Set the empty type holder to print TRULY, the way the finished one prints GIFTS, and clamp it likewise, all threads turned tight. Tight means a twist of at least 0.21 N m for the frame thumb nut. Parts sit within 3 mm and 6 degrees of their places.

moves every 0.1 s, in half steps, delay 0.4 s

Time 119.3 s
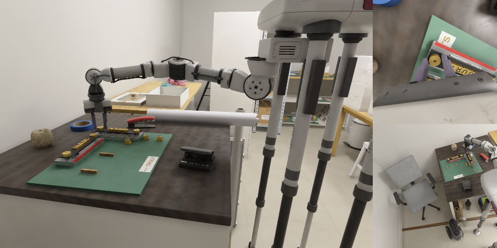C519 R404591483500600500576500565033e491526506

R500500500502390499500
R500500500502388499500
R501502502502388499500
R500500500500390500500
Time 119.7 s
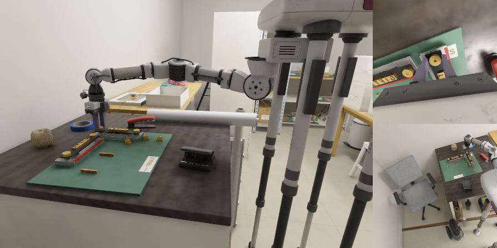C519 R404591484500600500507500600033e491527507

R500500500499390498500
R500500500502390499500
R499500498502390499500
R499500498502390499500
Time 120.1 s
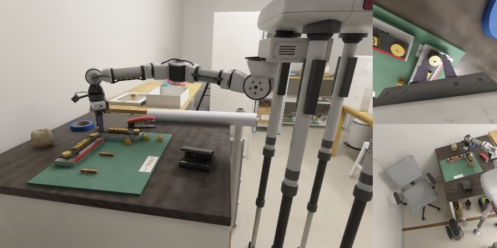C519 R404591484500600500432500573033e491529507

R500500500502390499500
R500500500500388500500
R500500500500388500500
R500500500502390499500
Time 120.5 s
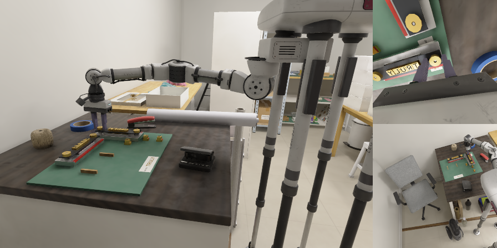C519 R404591484500600500400500503033e491530507

R500500500502390499500
R500500500502396499490
R500500500502434499500
R500500500500474500500
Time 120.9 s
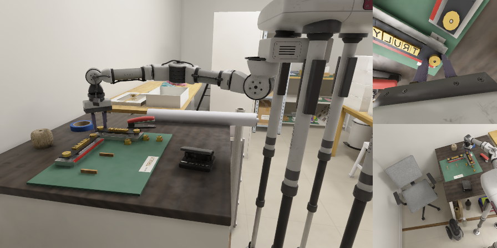C519 R404591484500600500429500429033e491530508

hold
hold
hold
hold
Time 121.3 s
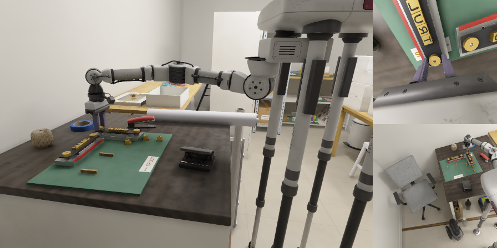C519 R404591484500600500481500402033e491531508

hold
R500500500500544500500
R500500500500590500500
R500500500498610501500
R500500500498610501500
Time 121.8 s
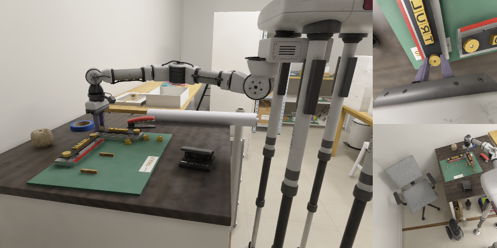C519 R404591484500600500481500402027e491531508

R500500500498610501500
R500500500498610501500
R500500500498610501500
R500500500498612501500
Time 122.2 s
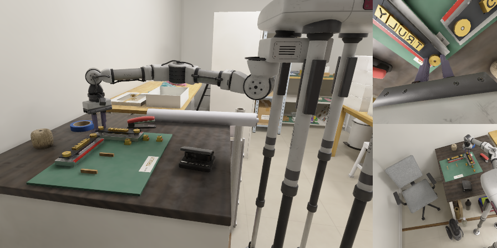C519 R404591484500600500422500438027e491530507

R500500500498612501500
R500500500500610503500
R500500500501610502500
R500500500500612500500
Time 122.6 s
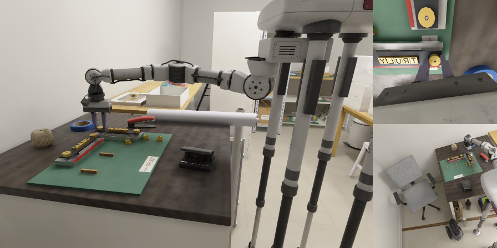C519 R404591484501600500401501513027e491530507

R500500500498612501500
R500500500498610501500
R500500500498610501500
R500500500500610500500
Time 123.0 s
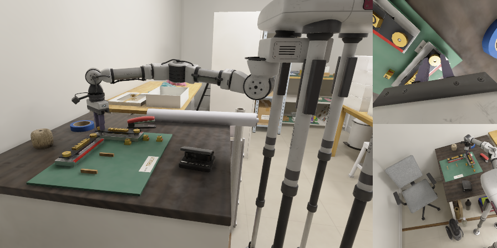C519 R404591484501600500441500581027e491529507

R500500500500612500500
R500500500498612501500
R500500500498610501500
R500500500498610501500
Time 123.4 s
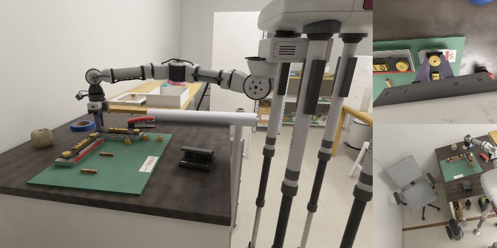C519 R404591484500600500517500599027e491528507

R500500500500612500500
R500500500500612500500
R500500500500610503500
R500500500500610503500
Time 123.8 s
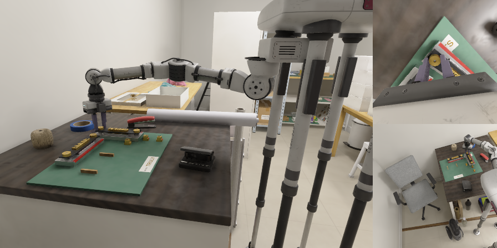C519 R404591484500600499583500556027e491527507

R500500500498610501500e499486496
R500500500500604500510
R500500500500566500506
R500500500500526500500
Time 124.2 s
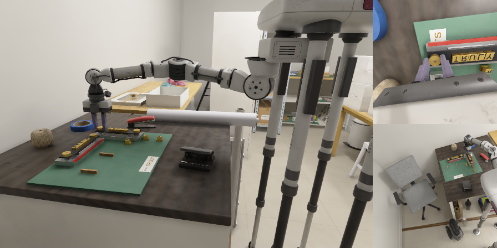C519 R404592484500600500598500479027e491525507

hold
R500500500500492500500
R500500500500454500500
R500500500500414500500
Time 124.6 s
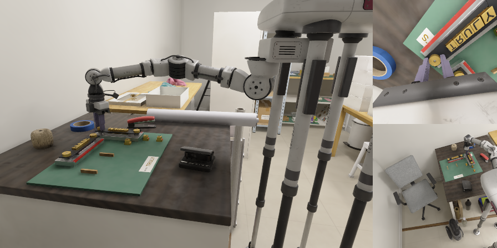C519 R404592484500600500576500434037e491524506

R500500500502394499500
R500500500502390499500
R499500498502390499500
R500500500502390499500
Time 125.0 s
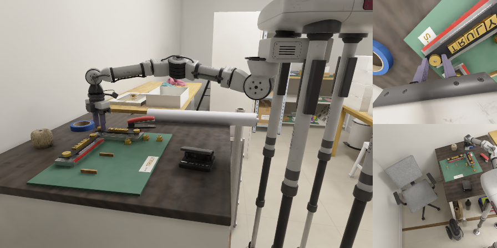C519 R404591484500600500592500461033e491524506

R500500500502388499500
R500502500500388500500
R501502502500390500500
R500500500502390499500
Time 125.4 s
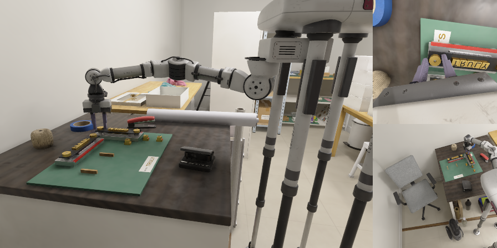C519 R404591484500600500592500539033e491526506

R500498500502390499500
R500500500502390499500
R500500500502390499500
R500500500502388499500
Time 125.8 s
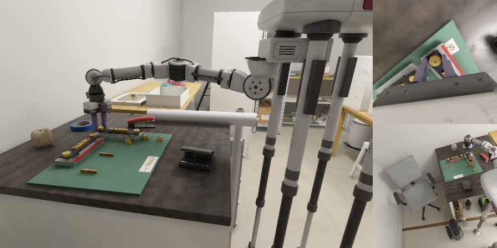C519 R404592484500600500536500593033e491527507

R500500500499388498500
R500502500499390498500
R500500500502390499500
R500500500502390499500
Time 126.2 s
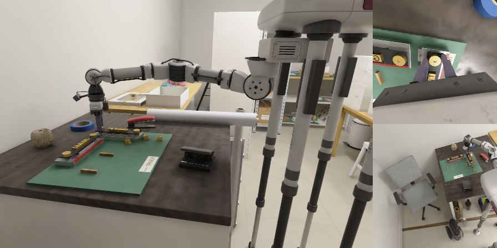C519 R404591484500600500457500590033e491528507

R500500500502390499500
R500500500500390500500
R500500500500390500500
R500500500502388499500
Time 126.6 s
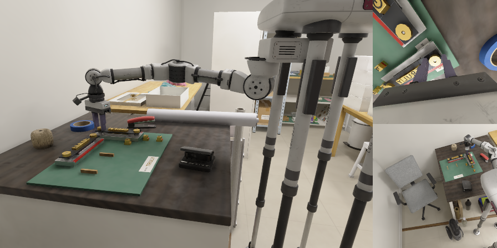C519 R404592484501600500405500532033e491529507

R500500500502388499500
R500500500502390499500
R500500500502390499500
R500500500500396497490
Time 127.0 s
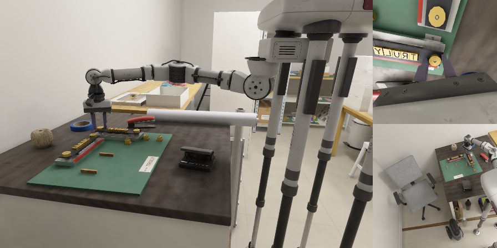C519 R404592484500600500411500454033e491530508

R500500500499434498500
R500500500500474500500
R500500500
hold
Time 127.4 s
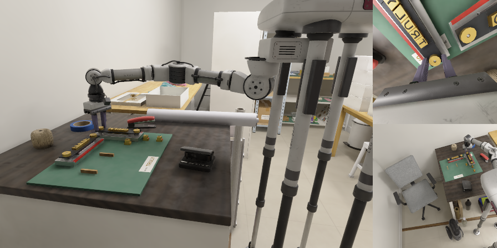C519 R404592484500600500471500404033e491531507

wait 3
R500500500500544500500
R500500500498590501500
R500500500498610501500
R500500500498610501500
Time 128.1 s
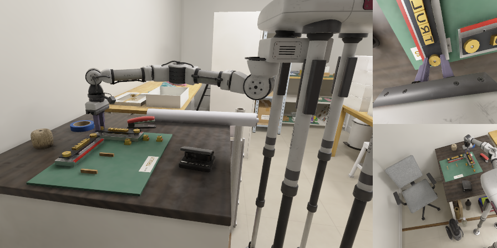C519 R404592484500600500482500402027e491531508

R500500500498610501500
R500500500498610501500
R500500500498612501500
R500500500498612501500
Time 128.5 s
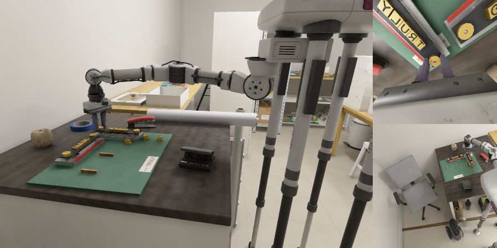C519 R404592484500600500429500430027e491530507

R500500500500610500500
R500500500500610500500
R500500500500612503500
R500500500500612503500
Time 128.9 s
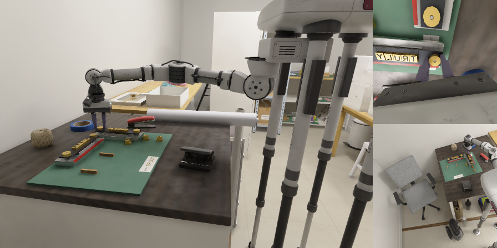C519 R404592484500600500400500503027e491530507

R500500500498610501500
R500500500500610500500
R500500500500612500500
R500500500498612501500
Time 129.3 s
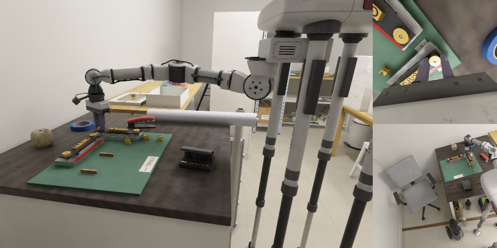C519 R404592484500600500433500574027e491529507

R500500500498610501500
R500500500498610501500
R500500500498612501500
R500500500498612501500
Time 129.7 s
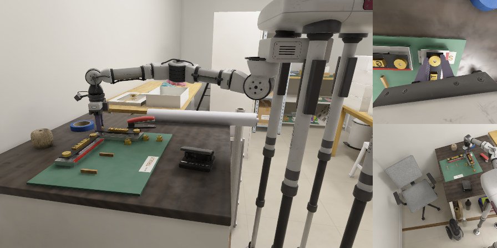C519 R404592484500600500508500600027e491528507

R500500500498610501500
R500500500500610500500
R500500500500610500500
R500500500498612501500
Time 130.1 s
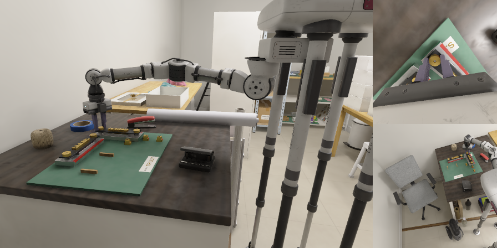C519 R404592484500600500577500563027e491527507

R500500500498612501500
R500500500498604501510
R500500500500566500506
hold
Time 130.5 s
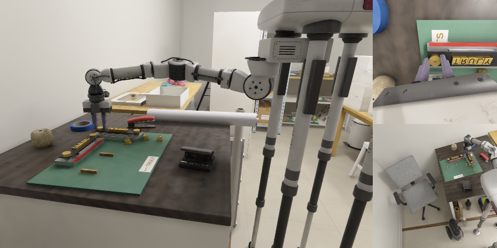C519 R404592484500600500599500489027e491526506

R500500500500504500500
hold
hold
R500500500500492500500
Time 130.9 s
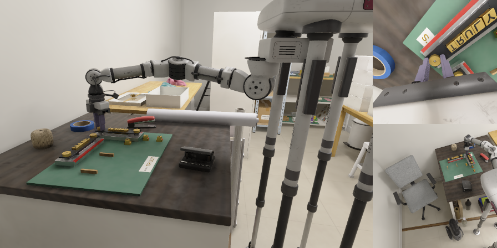C519 R404592484500600500576500435028e491525506

R500500500500454500500
R500500500502414499500
R500500500502394499500
R500500500502390499500
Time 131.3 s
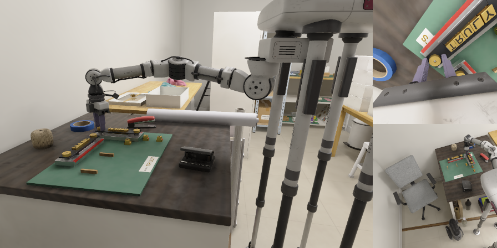C519 R404592484500600500576500435033e491525506

R500500500500390500500
R500500500500390500500
R500500500502390499500
R500500500502390499500
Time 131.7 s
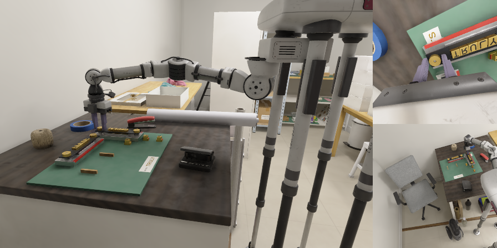C519 R404592484500600500599500490033e491526506

R500500500500390500500
R500500500500388500500
R500500500502388499500
R500502500502390499500
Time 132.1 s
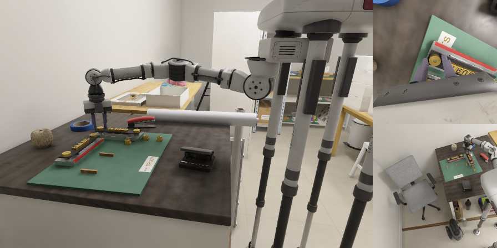C519 R404592484500600500576500564033e491527507

R500502500502390499500
R500500500500390500500
R500498500500390500500
R500500500502390499500
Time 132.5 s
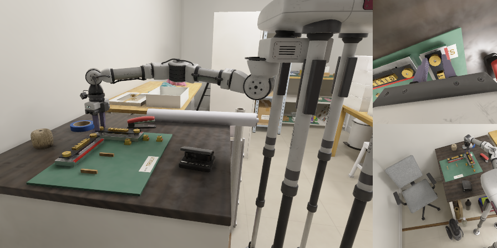C519 R404592484500600500506500600033e491529507

R500500500502388499500
R500500500502388499500
R500500500500390500500
R500500500499390498500
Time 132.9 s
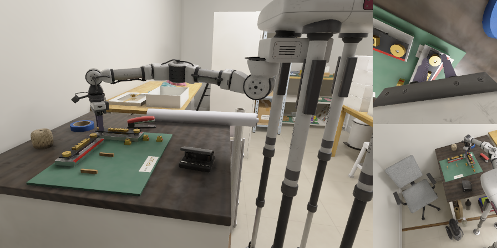C519 R404592484500600500433500574033e491530507

R500500500502390499500
R500500500502390499500
R500500500502388499500
R500500500502388499500
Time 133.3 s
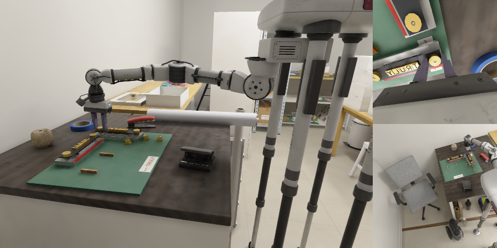C519 R404592484500600500400500502033e491530508

R500500497502390499500
R500500500502398499490
R500500500500434500500
R500500500500474500500
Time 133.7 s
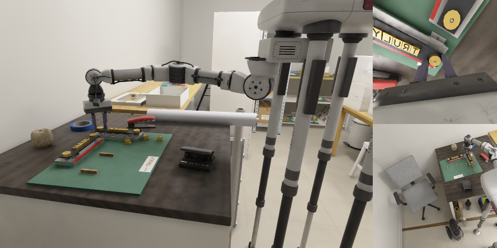C519 R404592484500600500429500429033e491531508

R500500500
hold
hold
hold
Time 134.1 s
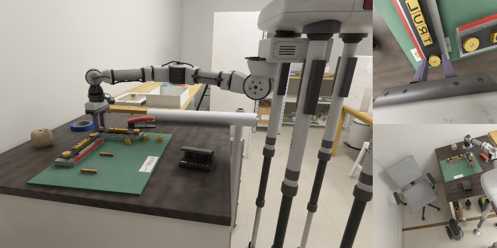C519 R404592484500600500481500402033e491531508

hold
R500500500500544500490
R500500500498590501500
R500500500498610501500
R500500500498610501500
R500500500498612501500
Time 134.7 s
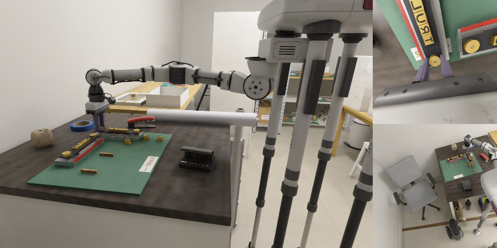C519 R404592484500600500470500405027e491531508

R500500500498612501500
R500500500498612501500
R500500500500612503500
R500500500500612503500
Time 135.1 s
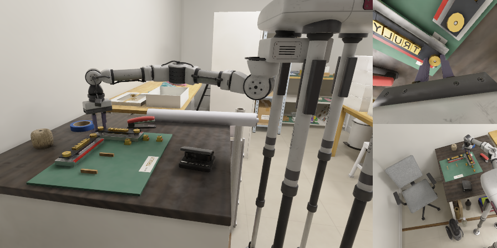C519 R404592484501600501411501455026e491531507

R500500500500610503500
R500500500498610501500
R500500500498612501500
R500500500498612501500
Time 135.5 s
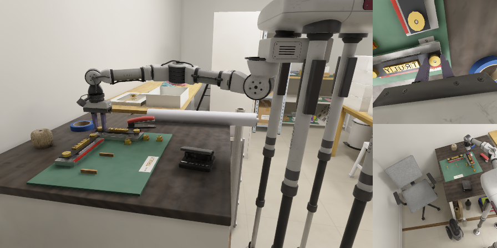C519 R404592484501600500406501534026e491530507

R500500500498612501500
R500500500498612501500
R500500500500612500500e503488497
R500500500500612500500
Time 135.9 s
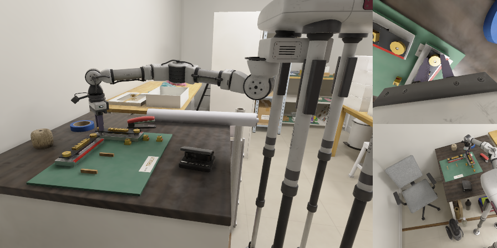C519 R404592484501600500460501592026e491529507

R500500500498608501500
R500500500498594501500
R500500500500576500500
R500500500500560500500
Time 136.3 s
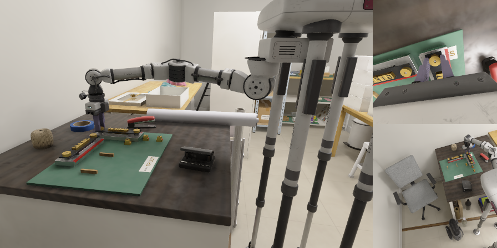C519 R404592484500600500539500592026e491528507

R500500500500548500500
R500500500498542501500
R500500500498538501500
R500500500500538500500
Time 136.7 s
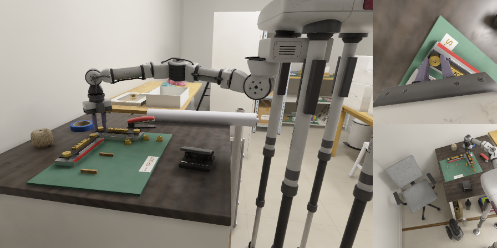C519 R404592484501600500583500556026e491527506

R500500500500538500500
R500500500500538500500
R500500500500538500500
R500500500500530500500
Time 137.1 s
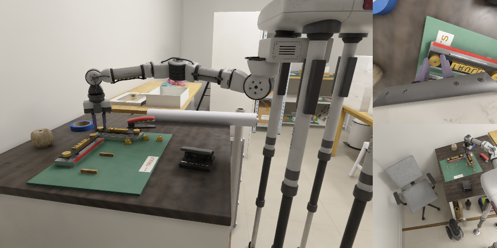C519 R404592484500600500596500529026e491526506

R500500500500488500500
hold
hold
hold
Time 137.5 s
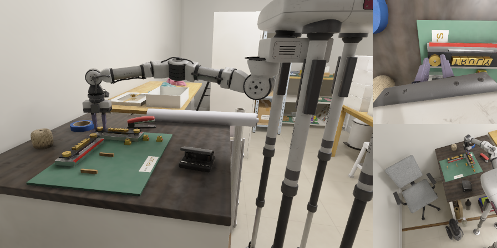C519 R404592484501600500600499505027e491526506

hold
R500500500500498500515
hold
R500500500500500500500
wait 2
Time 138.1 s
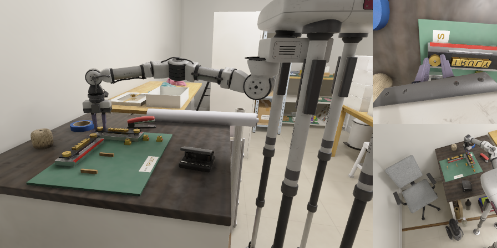C519 R404592484501600500599499515026e491526506

hold
R500496500
R500490500
R500478500
R503464500
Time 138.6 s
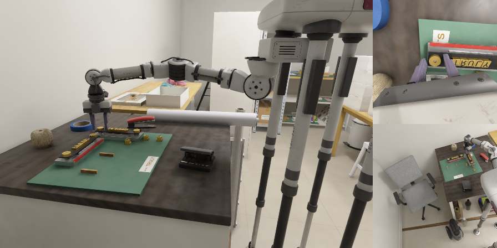C519 R404592484501600500599499515041e491526506

R512448498503498500500
R526436500508498501500
R544430497513496503505
R566428495518494503500
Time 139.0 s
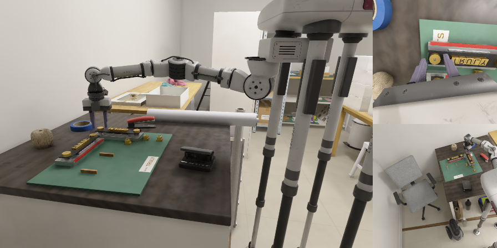C519 R404589484501600500599499515041e491525506

R580428493524492504508e548430543
R587430493527492504500e547452544
R590432493525492505511e543466542
R590440493525494505500e541470537
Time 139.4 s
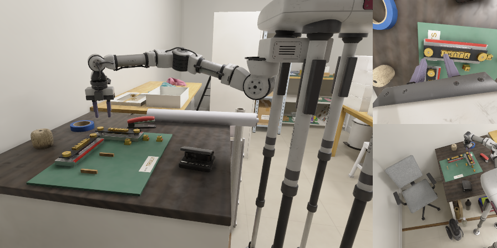C519 R413573483498600509598500518041e498512513

R586452494525494505503e534476529
R579468495522494505500e529476520
R564484496518494503500
R544494497514496501500
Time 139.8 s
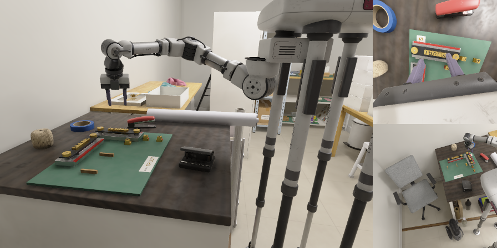C519 R432559482493596527597501523052e507502522

R524498498
R509500498
hold
hold
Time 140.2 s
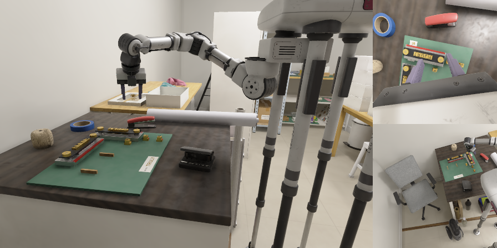C519 R445555481488591540596501528055e513498525

hold
hold
hold
hold
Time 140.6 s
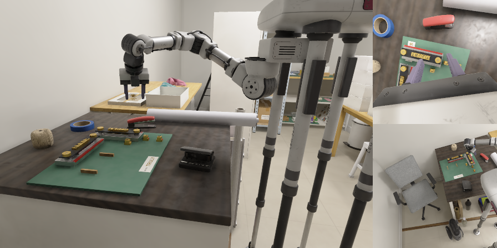C519 R447555481488591540596500528055e513497525

hold
hold
hold
hold
